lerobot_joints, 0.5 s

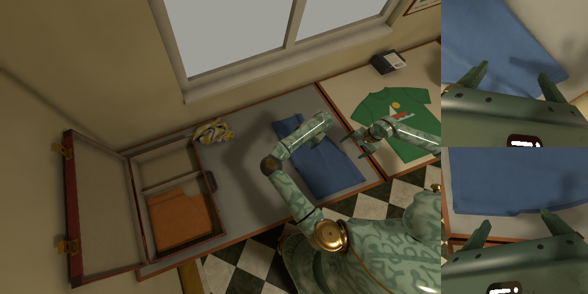R joints 115 12 -91 80 -107 98 -100, 569 22 96, -5 20 -98, 66 74 12, 102. L joints 106 43 -76 94 131 -130 60, 596 252 99, 4 8 -100, 59 80 8, 102. Torso joints 142. Base. Camera 80 550 1110, 40 11 -91, 11 -99 -7
{"right_j1.pos": 115.3, "right_j2.pos": 11.8, "right_j3.pos": -90.7, "right_j4.pos": 80.4, "right_j5.pos": -107.4, "right_j6.pos": 98.2, "right_j7.pos": -100.4, "right_grip.pos": 93, "left_j1.pos": 105.9, "left_j2.pos": 43.0, "left_j3.pos": -76.3, "left_j4.pos": 93.7, "left_j5.pos": 130.9, "left_j6.pos": -130.3, "left_j7.pos": 60.0, "left_grip.pos": 93, "t1.pos": 141.9, "forward.pos": 0.0, "left.pos": 0.0, "turn_left.pos": 0.0}

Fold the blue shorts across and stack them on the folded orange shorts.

{"right_j1.pos": 112.7, "right_j2.pos": 5.3, "right_j3.pos": -89.9, "right_j4.pos": 69.0, "right_j5.pos": -105.9, "right_j6.pos": 98.9, "right_j7.pos": -93.3, "right_grip.pos": 93, "left_j1.pos": 109.5, "left_j2.pos": 44.6, "left_j3.pos": -84.3, "left_j4.pos": 101.5, "left_j5.pos": 142.2, "left_j6.pos": -138.3, "left_j7.pos": 57.3, "left_grip.pos": 93, "t1.pos": 141.9, "forward.pos": 0.1, "left.pos": -0.1, "turn_left.pos": 0.0}
